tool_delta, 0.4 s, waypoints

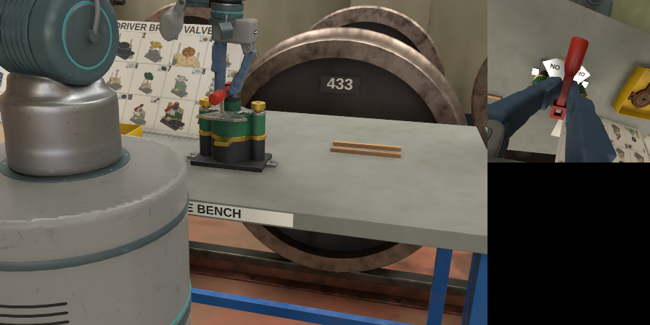R -40 234 1096, -6 100 2, -96 -6 27, 13. Camera 1251, 0 33 94, 100 -1 0

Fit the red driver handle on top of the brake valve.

R500500509500500500487
